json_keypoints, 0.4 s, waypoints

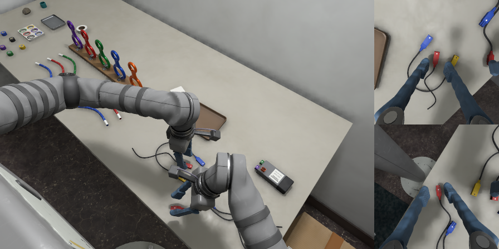R 311 -43 808, -28 40 -87, 82 57 0, 34. L 444 29 805, 1 -4 -100, -96 -28 0, 34. Camera 134 -207 1525, 48 35 -81, 60 -80 1
{"right": {"points": [345.1, -90.9, 912.6, 289.3, -58.9, 807.8, 333.4, -28.0, 807.6]}, "left": {"points": [443.3, 34.7, 924.4, 418.4, 21.7, 804.7, 470.2, 37.0, 804.4]}}

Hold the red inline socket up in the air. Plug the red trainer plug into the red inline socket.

{"right": {"points": [344.1, -91.4, 909.7, 294.2, -55.0, 804.8, 328.8, -31.5, 804.8]}, "left": {"points": [441.6, 35.1, 920.4, 423.9, 23.1, 800.5, 464.2, 34.8, 800.7]}}
